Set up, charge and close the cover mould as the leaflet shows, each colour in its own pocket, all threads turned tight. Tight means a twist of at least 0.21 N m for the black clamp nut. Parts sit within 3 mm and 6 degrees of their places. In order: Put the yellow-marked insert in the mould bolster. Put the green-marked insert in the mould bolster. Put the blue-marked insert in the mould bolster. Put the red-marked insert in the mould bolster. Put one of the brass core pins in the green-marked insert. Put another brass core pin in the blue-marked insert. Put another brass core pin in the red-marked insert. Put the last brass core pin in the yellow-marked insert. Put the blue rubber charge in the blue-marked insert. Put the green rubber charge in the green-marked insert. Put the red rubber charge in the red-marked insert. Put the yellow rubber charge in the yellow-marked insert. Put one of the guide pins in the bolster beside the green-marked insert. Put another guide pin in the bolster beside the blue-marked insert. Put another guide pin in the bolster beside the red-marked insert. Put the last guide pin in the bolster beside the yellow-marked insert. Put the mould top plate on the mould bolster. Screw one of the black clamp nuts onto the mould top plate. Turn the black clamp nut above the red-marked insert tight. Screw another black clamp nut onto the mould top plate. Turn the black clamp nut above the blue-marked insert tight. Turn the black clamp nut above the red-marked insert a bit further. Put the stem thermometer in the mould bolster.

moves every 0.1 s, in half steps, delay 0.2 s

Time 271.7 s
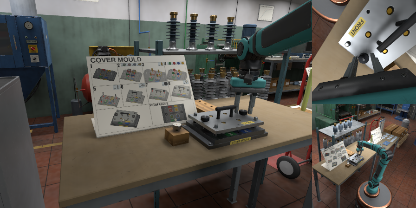C517 R585558422500600500400500500038

R500496498500374500500
R500498498500372500500
R500498498500372502500
R500498498500380502500
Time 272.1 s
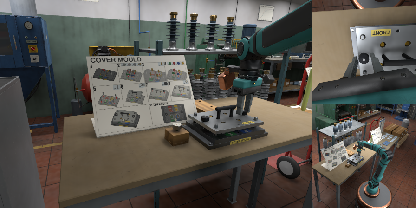C517 R585557422500600500429501430038

R500498498500418500500
R500498498500458500500
R500498498
hold
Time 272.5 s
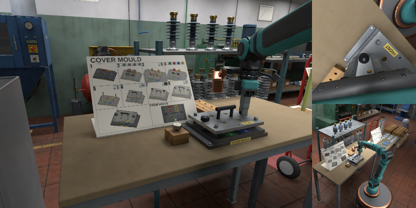C517 R585558422500600500485500401038

hold
hold
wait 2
R500500498
hold
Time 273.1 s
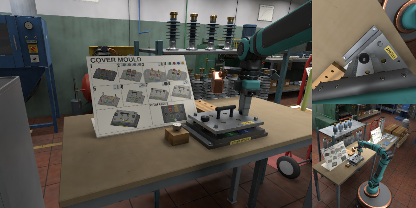C517 R585557422500600500487500401038

hold
hold
R500498498500500500482
hold
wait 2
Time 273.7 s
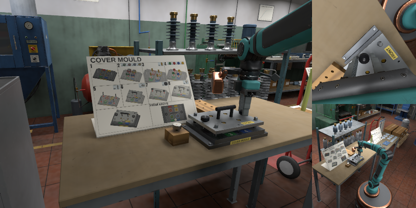C517 R585558422500600500487500401029

R500498500500508500500
R500498500500542500500
R500498500500582500500
R500498500500610500500
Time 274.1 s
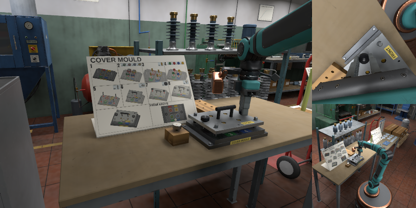C517 R585558422500600500480500402028

R500498498500620500500
R500498498500622500500
R500498498502624500500
R500498498500624500500
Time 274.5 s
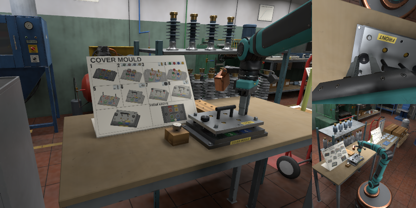C517 R585558422500600500422499438028

R500498498500622500500
R500498498500622500500
R500498498500620498500
R500498498500612498500
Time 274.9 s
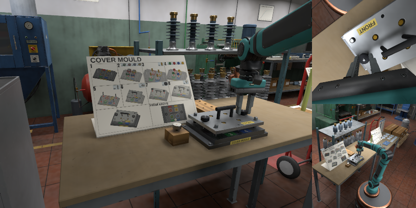C517 R585558422499600500400499508028

R500498498500600498500
R500498500500588500500
R500498500500578500500
R500498500500574500500
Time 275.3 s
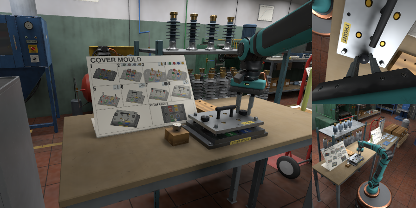C517 R585558422500600500425500566028

R500498500500572500500
R500498500500572500500
R500498500500568500500
R500498500500548500500
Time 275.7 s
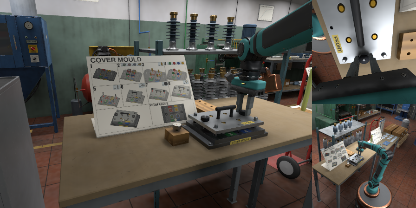C517 R585558422500600500461500592028

hold
hold
hold
hold
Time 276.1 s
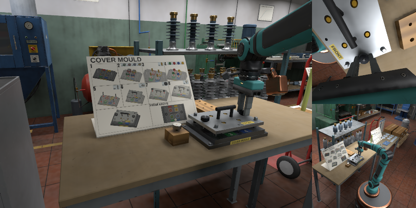C517 R585558422500600500481500598028

R500498500500522500500
R500498500500544500500
R500498500500562500500
R500496500500566500500
R500496500500566500500
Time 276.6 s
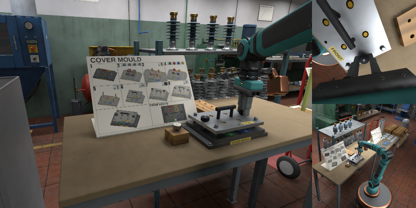C517 R585558422500600500497500600029

R500498500500562500500
R500498500500544500500
hold
hold
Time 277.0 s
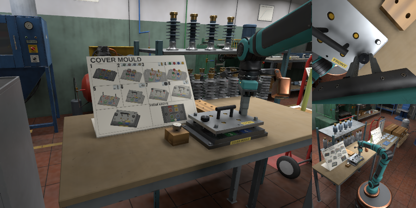C517 R585558422500600500535500594029

hold
hold
R500498498502514500500
R500498498502530500500
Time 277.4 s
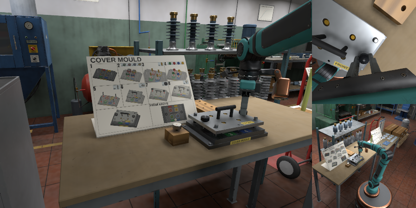C517 R585558422500600500540500591028

R500498498502540500500
R500498498500540500490
R500498498500528500500
hold
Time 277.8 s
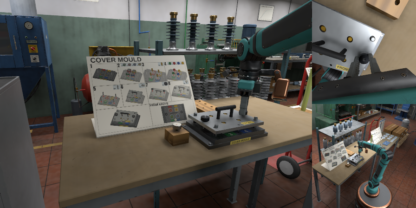C517 R585558422500600500557500582027

hold
hold
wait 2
R500498498500504500511
hold
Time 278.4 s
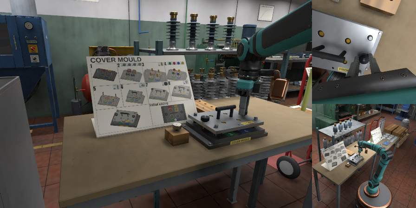C517 R585558422500600500562500578027

hold
hold
R500492498500498500500
R499484498500494500500
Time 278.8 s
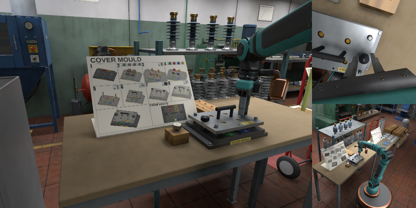C517 R585558422500600500563500577038

R497468497500484500500
R493454494500472500500
R485440492500456500500
R478430489500442502500
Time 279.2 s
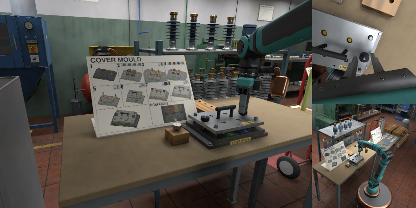C517 R584554422500600500556500583038

R471426485500432502500
R465428482500426500500
R456436479502426500500
R450444476500426500500
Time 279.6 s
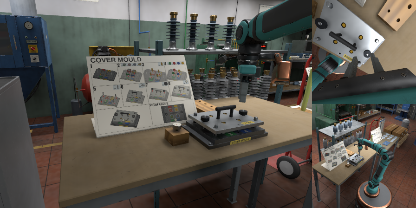C517 R579541420500600500521500598038

R442454474500426500500
R437462471500426500500
R434476468500426502500
R432490468500426502500
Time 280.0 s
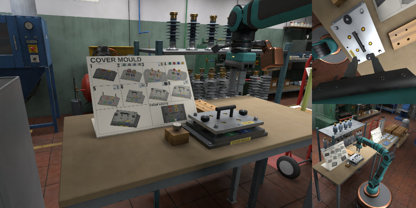C517 R569533416501600500475500597038

R432506468500426502500
R433522470500426502500
R439534471500426502500
R444546475500426502500
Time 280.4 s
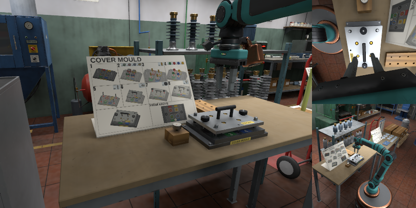C517 R559532411501600500439500579038

R452556476500426502500
R459564480500426502500
R467566484501430502500
R474568488501438502500
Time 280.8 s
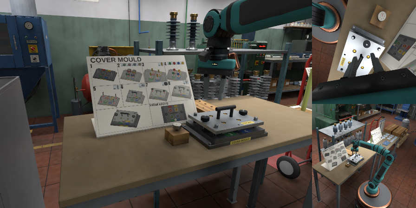C517 R548542406500600499408501539038

R482562490502452500500
R491554494500468500500
R497540495500482500500
R499526498
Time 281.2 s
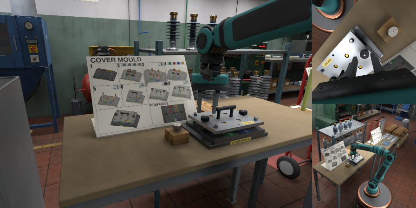C517 R544554405500600500400500507038

R500514498
hold
hold
R500498498
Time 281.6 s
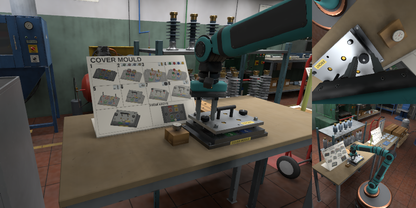C517 R544558405500600500400500504038

hold
hold
R500498498500500500482
hold
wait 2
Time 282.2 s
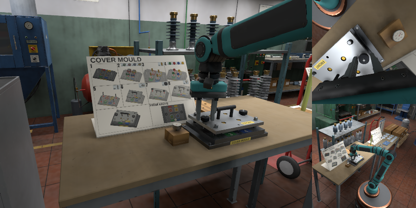C517 R544558405500600500400500504029

R500498498500510500500
R500498498500530500500
R500498498500548500500
R500498498500558500500
R500498498500560500500
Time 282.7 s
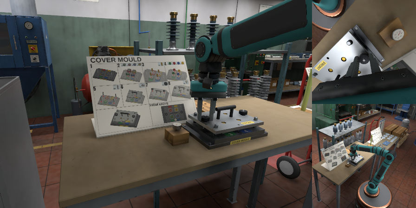C517 R544558405500600500401500514029

R500498498500560500500
R500498498500550500500
hold
hold
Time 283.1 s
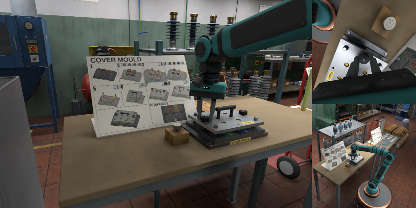C517 R544558405500600500412500548029

hold
hold
R500498498500522500500
R500498498500542500500
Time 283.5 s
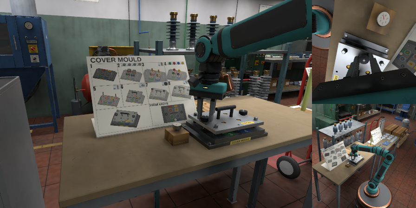C517 R544558405500600500416500555029

R500498498500556500500
R502498499500558500500
R502498499500558500500
R502498499500556500500
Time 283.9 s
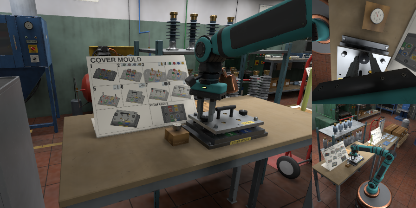C517 R544558405500600500431500573030

R500498498500540500500
hold
hold
hold
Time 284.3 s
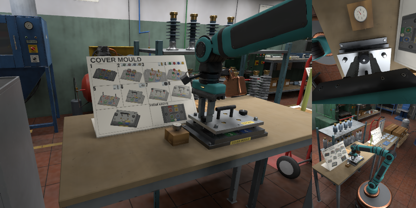C517 R544558405500600500456500590029

R502498499500500500490
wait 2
R502498499500526500500
R502498499500548500500
R500498498500546500500
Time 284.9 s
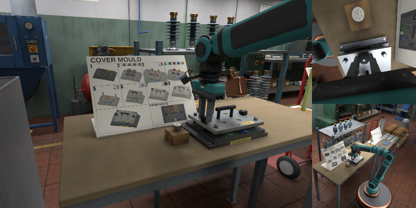C517 R544558405500600500460500592028

R500498498
hold
hold
hold
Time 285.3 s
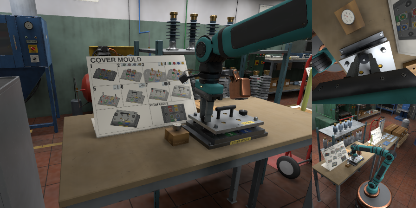C517 R544558405500600500478500598027

R500498498500502500511
hold
hold
hold
R500494498500502500500
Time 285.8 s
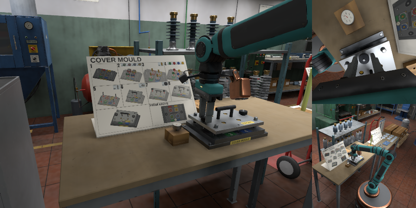C517 R544558405500600500479500598038

R497488497
R489478493500508500500
R476470490500514500500
R460464485500522500504
R443466479500530500500
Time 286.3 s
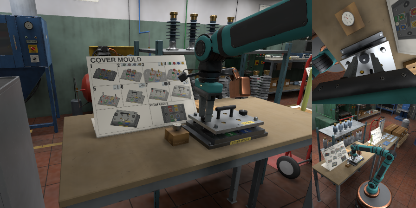C517 R543556404500600500482500598038

R430472473500536500505
R423482470500540500500
R425498470500538500500
R430512473500534502500
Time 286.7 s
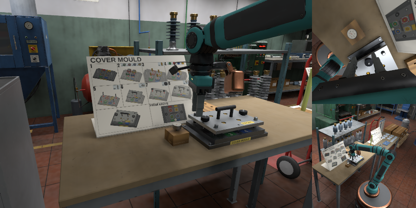C517 R533550401500600500501500600043

R445522479500528502500
R460528485500520502500
R476526490500512502500
R489520495
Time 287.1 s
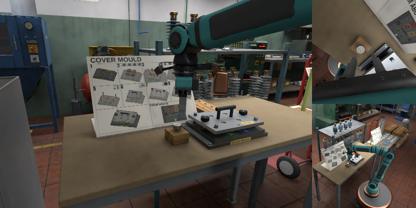C517 R521553397501600500521499598043

R499512498
hold
hold
R500498498
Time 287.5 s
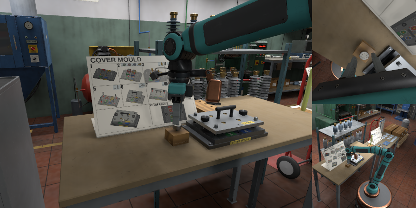C517 R519556396500600500524500597043

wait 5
R502506499
R502516500
R502524500
R502524500
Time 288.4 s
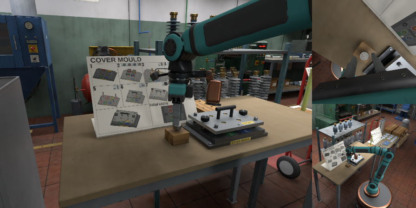C517 R519557396500600500524500597043

R502516499
hold
hold
R500498498
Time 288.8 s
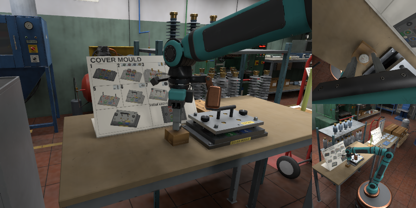C517 R519561396500600500524500597043

R500498498500500500479
hold
hold
hold
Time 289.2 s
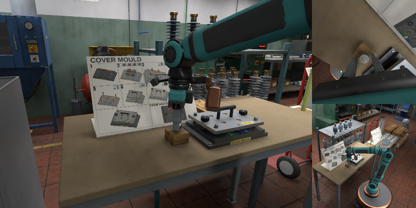C517 R519561396500600500524500597029

R500490498500500500492
R500476498
R500460498
R502448499
R506444499
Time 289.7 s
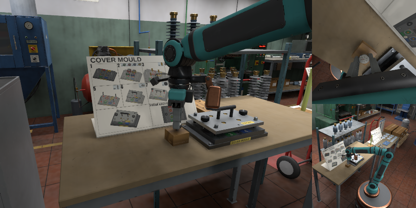C517 R519560396500600500524500597029

R515450499
R533456500500502500500
R555456501
R580456502500502500500
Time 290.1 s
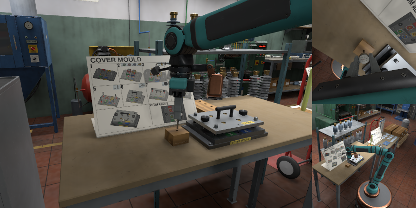C517 R520550396500600500524500597029

R600460503
R615468502500502498500
R623478502500504498500
R625486502
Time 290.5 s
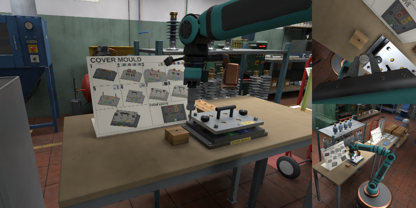C517 R534543397499600500525500597029

R625494502500504498500
R618504503
R606514502
R584522501500502498500
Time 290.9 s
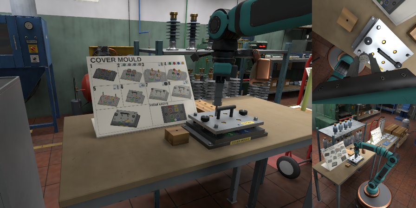C517 R556541397499600500527501596029

R559526502
R537526500
R519520498
R508512500
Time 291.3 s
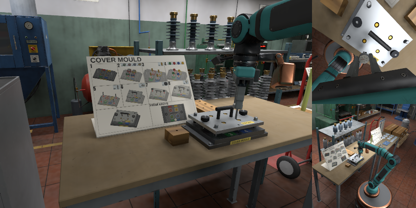C517 R570545398499600500528501596029

hold
hold
hold
hold
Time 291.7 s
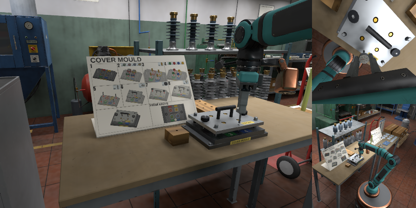C517 R571547398500600500528500596029

hold
R500500498
R501502496
R501504496500502500500
R500508498
R500510498
R500512498
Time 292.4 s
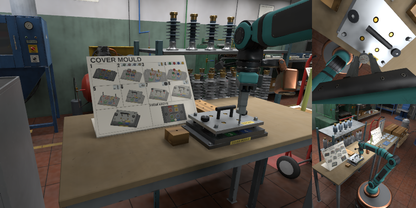C517 R571548398500600500529500596029

R502512499
R502512499
R502512499
R500512498
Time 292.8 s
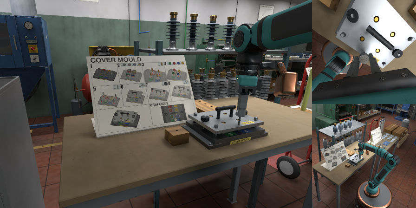C517 R571551398500600500529500596029

R500512498
R500512498
R500512498
R500512498
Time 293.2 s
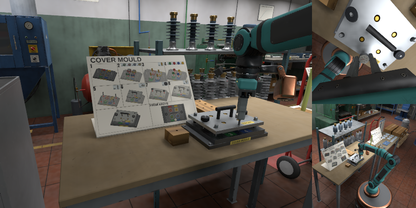C517 R571553398500600500529500596029

R502510499
R502510499
R502512499
R500512498
